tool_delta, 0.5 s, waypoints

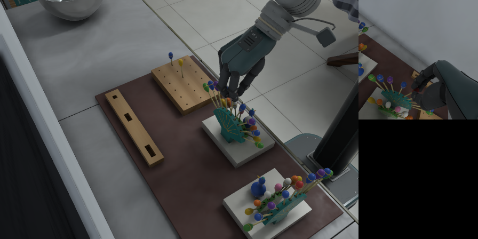R 119 512 471, -8 100 -5, -85 -9 -53, 3, tips 15 37 123, 23 54 125, 6 57 124, -10 43 56, -22 42 51. Base. Camera 1585, 0 79 62, 100 0 0

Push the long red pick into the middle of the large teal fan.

R500499506500500500497t501514495i498492497m499493497r500500500l501499501 B500500500
